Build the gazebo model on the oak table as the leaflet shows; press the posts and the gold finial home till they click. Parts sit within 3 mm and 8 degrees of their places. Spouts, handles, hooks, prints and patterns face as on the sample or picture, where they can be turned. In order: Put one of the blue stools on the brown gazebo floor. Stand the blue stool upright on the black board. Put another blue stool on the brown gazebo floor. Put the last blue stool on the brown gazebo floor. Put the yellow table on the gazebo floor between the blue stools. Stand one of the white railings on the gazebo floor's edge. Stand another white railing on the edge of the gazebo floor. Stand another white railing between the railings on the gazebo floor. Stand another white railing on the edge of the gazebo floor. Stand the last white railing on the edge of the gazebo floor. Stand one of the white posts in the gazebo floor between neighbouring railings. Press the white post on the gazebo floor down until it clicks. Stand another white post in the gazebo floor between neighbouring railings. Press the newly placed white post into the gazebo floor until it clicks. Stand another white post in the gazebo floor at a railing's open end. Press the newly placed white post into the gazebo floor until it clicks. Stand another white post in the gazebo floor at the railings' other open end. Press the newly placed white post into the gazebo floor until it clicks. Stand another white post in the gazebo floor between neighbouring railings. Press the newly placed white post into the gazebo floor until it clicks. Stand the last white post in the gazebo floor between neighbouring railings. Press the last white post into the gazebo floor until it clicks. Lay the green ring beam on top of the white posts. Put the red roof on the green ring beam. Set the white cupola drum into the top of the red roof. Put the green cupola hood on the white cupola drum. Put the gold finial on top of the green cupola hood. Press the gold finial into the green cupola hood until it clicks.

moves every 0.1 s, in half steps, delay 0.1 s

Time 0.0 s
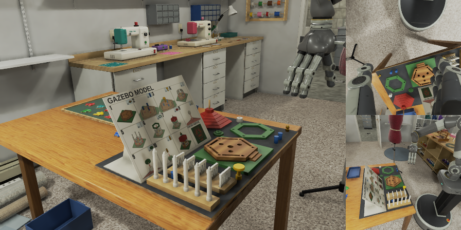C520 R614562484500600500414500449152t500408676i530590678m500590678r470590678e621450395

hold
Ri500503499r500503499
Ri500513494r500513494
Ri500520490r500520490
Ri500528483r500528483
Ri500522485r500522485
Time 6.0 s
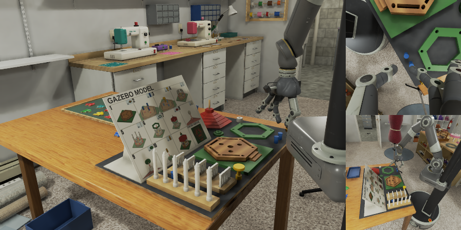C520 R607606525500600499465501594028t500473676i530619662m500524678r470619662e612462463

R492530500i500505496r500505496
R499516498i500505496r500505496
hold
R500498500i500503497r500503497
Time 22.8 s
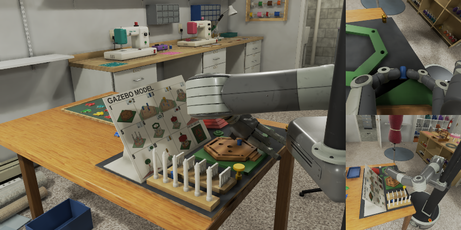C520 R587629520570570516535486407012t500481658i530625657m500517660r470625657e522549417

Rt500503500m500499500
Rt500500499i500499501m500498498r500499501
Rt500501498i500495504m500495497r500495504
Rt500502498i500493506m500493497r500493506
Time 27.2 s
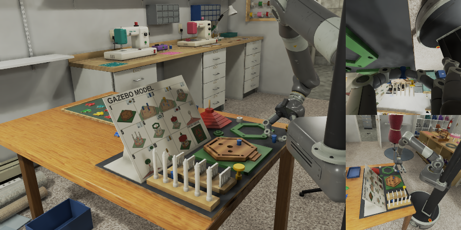C520 R599624519447575460560499420008t500483658i530604672m500514660r470604672e593500494

R500512500495500505500
R500514500496500507500
R500516500496500507500i500502499r500502500
R500514500
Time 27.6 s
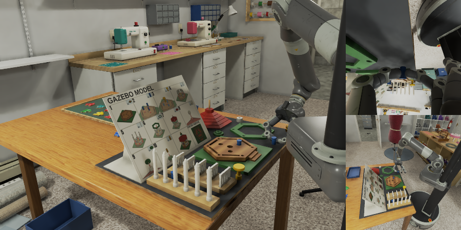C520 R599626519444572458560499420008t500483658i530606670m500514660r470606670e595503496

R501510502
R498504501
R499502498r500502498
hold
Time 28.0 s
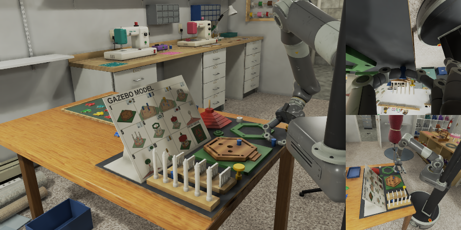C520 R599628519443571457560499420008t500483658i530607670m500514660r470608670e597505498

Rr500501499
Rm500497499r500499501
Rt500501500m500499500r500499501
Rt500499500m500501500
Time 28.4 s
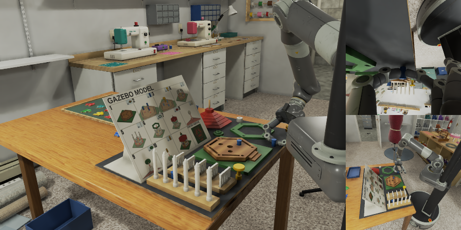C520 R599628519443571458559499420008t500483658i530607670m500514660r470609669e597505498

Rt500497500m500502500
Rt500496500m500504500
Rt500492500i500506496m500509500r500505496
Rt500493500i500511492r500510492
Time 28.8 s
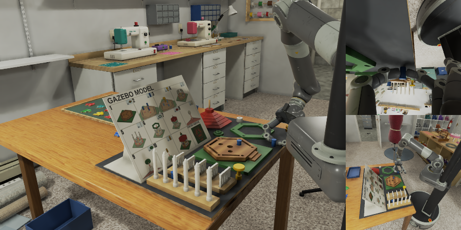C520 R599628519443571457559499420013t500480658i530608669m500517660r470609669e597505498

Ri500512491m500506500r500512491
Ri500510493r500510492
Ri500507495r500507495
Ri500504497r500504496
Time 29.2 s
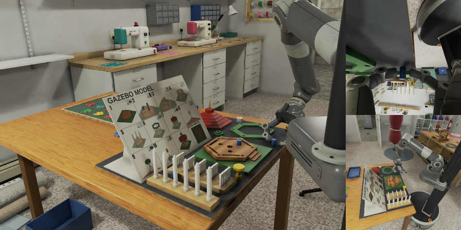C520 R599628519443571457559499420026t500474658i530622660m500524661r470621660e597505498

hold
R500498500i500502498
R500488500r500505496
R500474500r500505496
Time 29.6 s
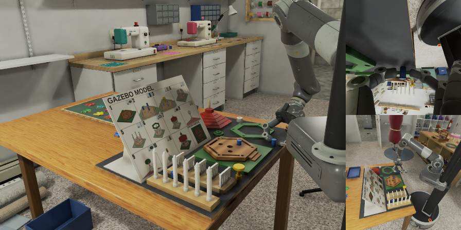C520 R599628519443571457559499420027t500474658i530623659m500524661r470620661e597505498

R500454500
R500440500501500498500i500503497
R500444500507500490500
R498458499516500481500
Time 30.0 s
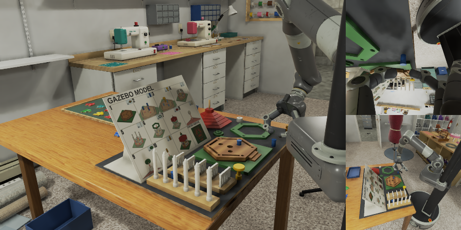C520 R599617519445573459559499419027t500473658i530623659m500524661r470624657e596498494

R495468497518498476500
R497474497519500472500e435454439
R498476499519500472500
R496476499521500471500
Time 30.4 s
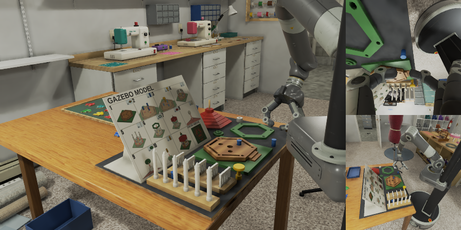C520 R599611519460587470559500419027t500474658i530622659m500524661r470624657e585486482

R498476499521500471500
R497476497521500471500
R497478497521500469500
R495478497519500472500
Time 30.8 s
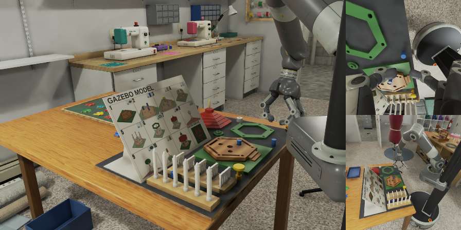C520 R599606519480597486559500419027t500474658i530622659m500524661r470624657e573477466

R495482497518500474500
R497490497516498477500
R498502499512498484500
R500514500506500492500
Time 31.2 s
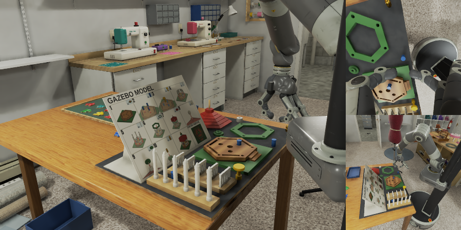C520 R598602518497600499559501420027t500474658i530622659m500524661r470624657e563474451

hold
R500504500499500498500
hold
hold
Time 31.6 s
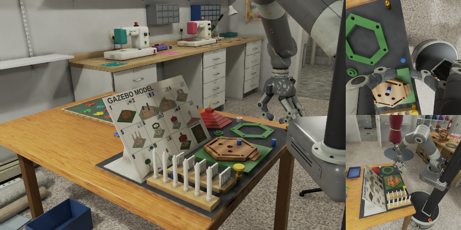C520 R598604518500600500559500419027t500474658i530622659m500524661r470624657e560475449

hold
Rt500493508m500508507
Rt500475518m500528517
Rt500450520m500551519
Rt500448511m500556509
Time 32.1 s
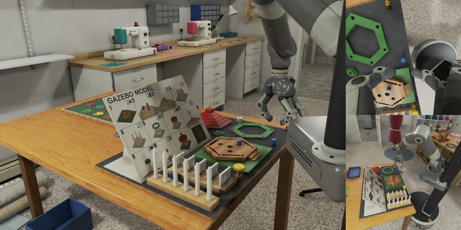C520 R598604518500600500559500419045t500466666i530622659m500534669r470624657e560476449

Rt500462502
Rt500476496m500518497
Rt500487497
hold
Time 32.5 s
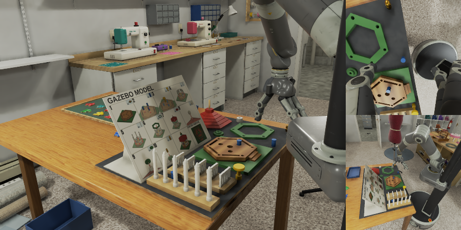C520 R598604518500600500559500419151t500414678i530622659m500589679r470624657e560476449

Rt500502499i500502498m500496500
Rt500511500m500488500
R500498500t500511500
R500496500t500510499i500503497m500490499
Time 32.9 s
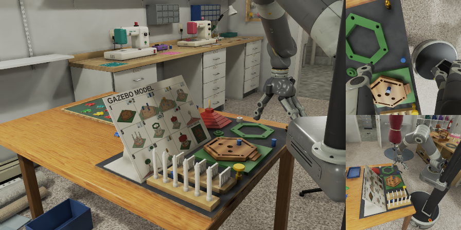C520 R598604518500600500559500419148t500413677i530622660m500585679r470624657e560476449

R500494500500498500500t500508499m500490499
Rt500507500m500489500
R500496500t500506500m500488500
R500496500t500507500m500488500
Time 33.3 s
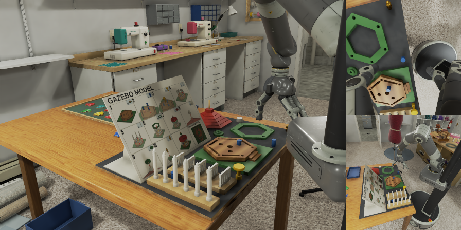C520 R598603518500600500560500420123t500424676i530621660m500570678r470624657e561475449

R500496500t500507500m500488500
R501496502t500508499m500488500
R501496502500498500500t500508499m500488500
Rt500509500m500488500
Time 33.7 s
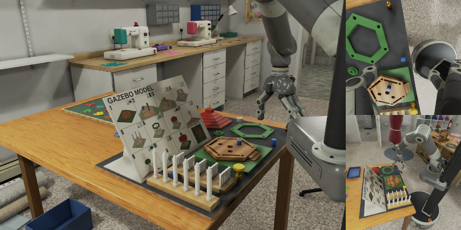C520 R598603519500600500560500420101t500432676i530621660m500556678r470624657e561475448

R502500499500498500500t500509500m500488500
R502502499500496500500t500510500m500488500
R500504500500494500500t500510500m500488500
R500504500500494500500t500509500m500488500
